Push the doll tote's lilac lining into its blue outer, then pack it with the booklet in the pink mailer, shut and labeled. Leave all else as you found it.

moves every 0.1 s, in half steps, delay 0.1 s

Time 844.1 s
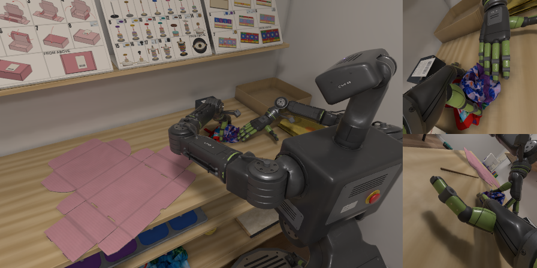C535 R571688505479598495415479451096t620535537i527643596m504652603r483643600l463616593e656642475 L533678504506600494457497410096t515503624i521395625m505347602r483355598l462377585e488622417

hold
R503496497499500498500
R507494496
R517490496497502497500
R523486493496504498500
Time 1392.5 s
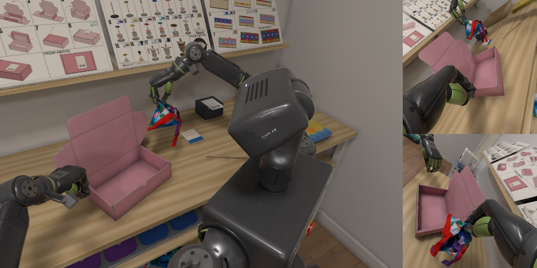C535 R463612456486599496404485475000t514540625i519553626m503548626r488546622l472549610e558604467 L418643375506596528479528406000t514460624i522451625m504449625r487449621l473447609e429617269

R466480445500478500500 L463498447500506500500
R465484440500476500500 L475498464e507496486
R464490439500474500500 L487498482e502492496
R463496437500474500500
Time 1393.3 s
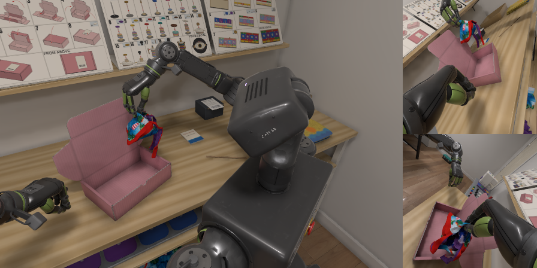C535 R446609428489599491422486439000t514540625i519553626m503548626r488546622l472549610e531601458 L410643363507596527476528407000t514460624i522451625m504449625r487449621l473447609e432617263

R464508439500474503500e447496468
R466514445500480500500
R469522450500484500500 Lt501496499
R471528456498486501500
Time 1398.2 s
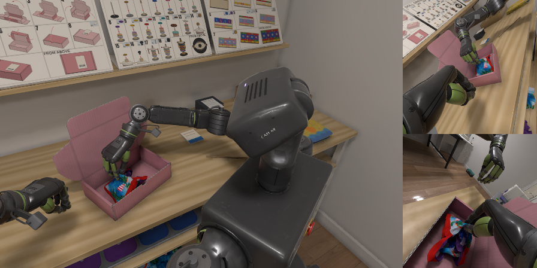C535 R432657408491599487443484419000t514540625i519553626m503548626r488546622l472549610e520626450 L410643363507596527476528407000t514460623i521451625m504449625r487449621l473447609e431617263

R508504509497502503500
R512510514495502504500
R513516518494502505500
R515518521492504506500
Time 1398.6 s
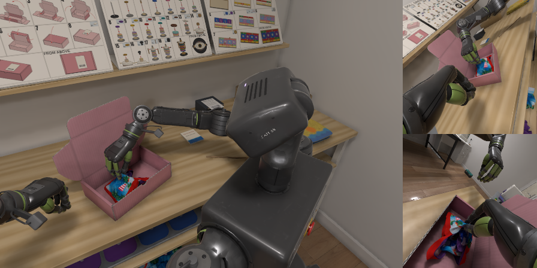C535 R434659410489598485443481420000t514540625i519553626m503548626r488546622l472549610e522628452 L410643363507596527476528407000t514460623i521451625m504449625r487449621l473447609e431617263

R516518523492504506500
R515520518492502506500
R513522518490502506500
R513520518490504506500
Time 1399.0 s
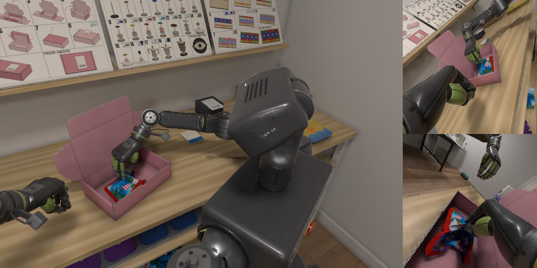C535 R436663414484596479442474423000t514540625i519553626m503548626r488546622l472549610e528633454 L410643363507596527476528407000t514460623i521451625m504449625r487449621l473447609e431617263

R513520518492504506500
R513520515492502506500
R512518514492502506500
R508514509494502505500
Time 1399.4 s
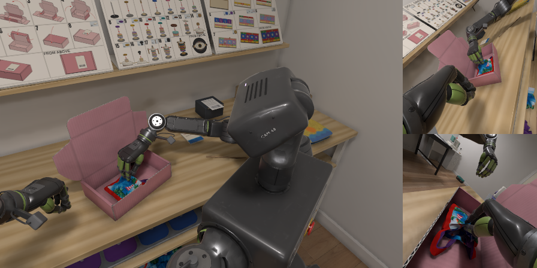C535 R439668418478594472442465427000t514540625i519553626m503548626r488546622l472549610e535640455 L410643363507596527476528407000t514460623i521451625m504449625r487449621l473447609e431617263

R505508506495502504500
R504502505
hold
hold
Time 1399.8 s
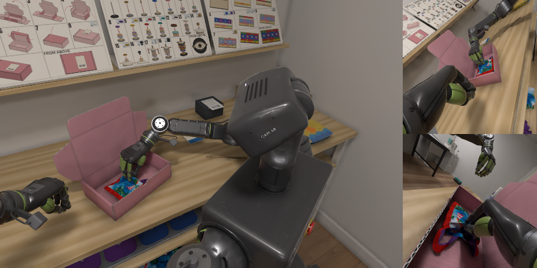C535 R439670419477593471442463428000t514540625i519553626m503548626r488546622l472549610e536642455 L410643363507596527476528407000t514460623i521451625m504449625r487449621l473447609e431617263

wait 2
Rt503520492i501488496m501497498r499504500l499504500
Rt501501498i502504500m501511500r499514501l498514501
Rt500484499i501517500m500523500r499523501l498523501
Rt500479500i500521499m501519500r500524501l501518500
Rt500480500i500519498m500515500r501514499l501511499
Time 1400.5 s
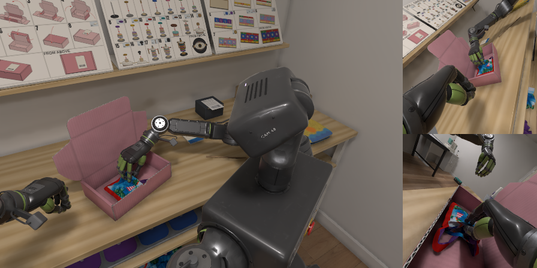C535 R439670419477593471442463428015t515533624i521561627m504564626r487565623l470567611e536642455 L410643363507596527476528407000t514460623i521451625m504449625r487449621l473447609e431617263

Rt500491500i500509499r501506499l502507499
Rm500504500l501505499
hold
hold
hold
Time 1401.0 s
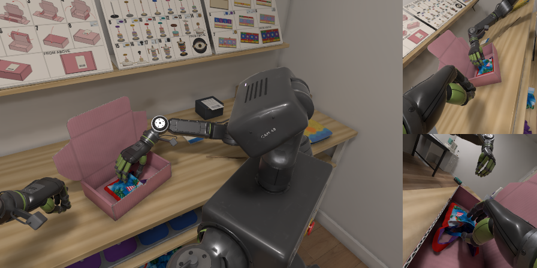C535 R439670419477593471442463428040t515519624i521575626m504574626r488574622l473577609e536642455 L410643363507596527476528407000t514460623i521451625m504449625r487449621l473447609e431617263

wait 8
R503494500
R504490502
R505482503502500499500
R507474505 Li500499500
R507472505502500499500
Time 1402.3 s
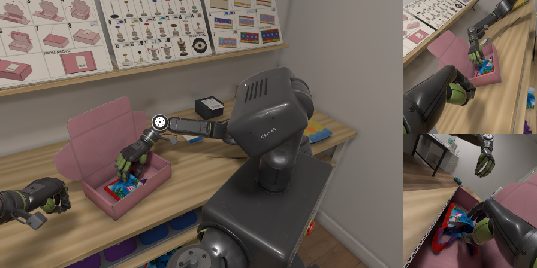C535 R439668419477593471441463428040t515519624i521575626m504574626r488574622l473577609e536641455 L410643363507596527476528407000t514460623i521451625m504449625r487449621l473447609e431617263

R507472505503500497500
R507476505
R505484503
hold
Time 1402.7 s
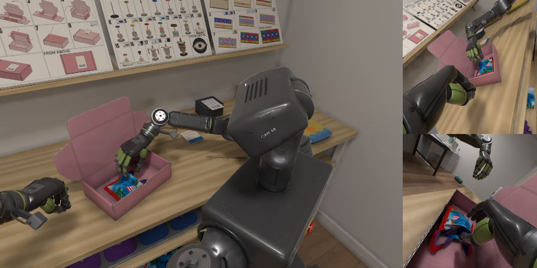C535 R440662420478594473441465427040t515519624i521575626m504574626r488574622l473577609e536638457 L410643363507596527476528407000t514460623i521451625m504449625r487449621l473447609e431617263

R501494502
hold
hold
R508486504503502497500t500499500i500501500m500502500r500502500l500502500
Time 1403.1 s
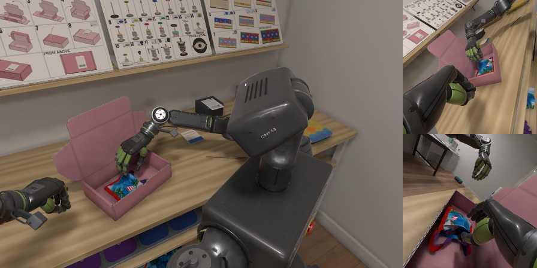C535 R440661420478594473441465427040t515519624i521575626m504574626r488574622l473577609e536637457 L410643363507596527476528407000t514460623i521451625m504449625r487449621l473447609e431617263

R516470510508504494500t500487500i500513500m500514500r500514500l500513500e506468513
R526458522511506491500t500475500i500525500m500525500r500522500l500519497e514456520
R538454536512508490500t500476500i500523500m500523500r500519500l500516496
R549464553512508490500m500513499r500514499l500510496
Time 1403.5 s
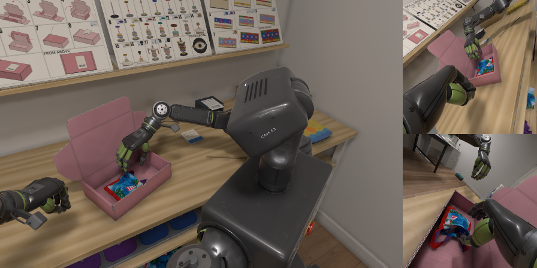C535 R444655424483596479437473428078t515501625i521594626m504593626r488592622l473593608e539630461 L410643363507596527476528407000t514460623i521451625m504449625r487449621l473447609e431617263

R555480566511508491500l499507497
R560492575509508492500
R560496578508508491500
R560500578508508491500e553486513
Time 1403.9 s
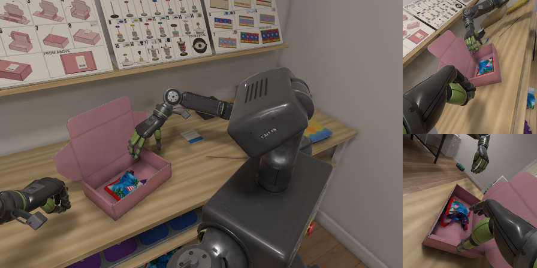C535 R455651437487598487431482430094t515492624i521602626m504601625r488601621l472600605e548627464 L410643363507596527476528407000t514460623i521451625m504449625r487449621l473447609e431617263

R558502579506508492500e549484511
R557510580506510492500e546490508
R553514581505510493500e541494505
R551518582506510495500 Li501498500
